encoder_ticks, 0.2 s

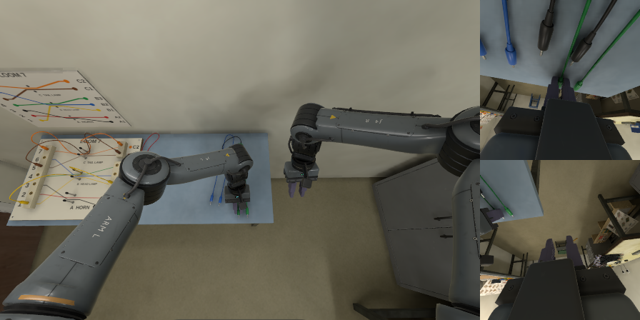R joints 90 28 -120 94 -75 24 148, 362 -194 181, -50 -4 -87, 8 -100 0, 26. L joints 64 -1 -116 59 -68 18 156, 324 7 17, -50 -3 -86, 6 -100 0, 11. Torso joints 574. Base. Head 0 69. Camera 216 0 861, 36 0 -93, 0 -100 0
3074,2366,677,3121,1198,2320,3736,26,2778,2035,727,2717,1279,2250,3820,11,574,0,0,2048,2048,2830

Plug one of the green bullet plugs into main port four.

3060,2347,681,3106,1203,2317,3743,26,2803,2052,744,2760,1256,2246,3826,0,574,0,0,2048,2050,2830
